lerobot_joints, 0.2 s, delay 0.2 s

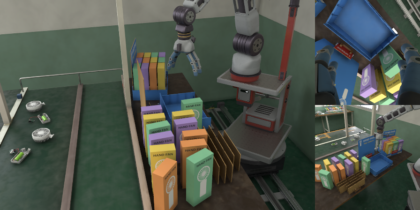R joints 17 13 112 0 55 -107, 735 -139 282, 0 0 -100, 0 100 0, 126, tips 18 -74 147, 18 74 147, -18 74 147, -18 -74 147. Torso joints 381. Base. Camera 1915 586 834, -70 -53 -47, -59 81 -4
{"j1.pos": 17.3, "j2.pos": 12.8, "j3.pos": 112.2, "j4.pos": -0.2, "j5.pos": 55.1, "j6.pos": -107.2, "grip.pos": 100, "thumb_x.pos": 18.4, "thumb_y.pos": -73.8, "thumb_z.pos": 146.7, "index_x.pos": 18.4, "index_y.pos": 73.6, "index_z.pos": 146.7, "middle_x.pos": -18.4, "middle_y.pos": 73.7, "middle_z.pos": 146.7, "ring_x.pos": -18.4, "ring_y.pos": -73.7, "ring_z.pos": 146.7, "t1.pos": 380.6, "forward.pos": 0.0, "left.pos": 0.0, "turn_left.pos": 0.0}

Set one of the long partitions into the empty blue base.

{"j1.pos": 17.5, "j2.pos": 12.8, "j3.pos": 112.2, "j4.pos": 0.0, "j5.pos": 55.0, "j6.pos": -107.5, "grip.pos": 100, "thumb_x.pos": 18.4, "thumb_y.pos": -73.8, "thumb_z.pos": 146.7, "index_x.pos": 18.4, "index_y.pos": 73.6, "index_z.pos": 146.7, "middle_x.pos": -18.4, "middle_y.pos": 73.6, "middle_z.pos": 146.7, "ring_x.pos": -18.4, "ring_y.pos": -73.6, "ring_z.pos": 146.7, "t1.pos": 380.6, "forward.pos": -22.3, "left.pos": -22.3, "turn_left.pos": 5.5}
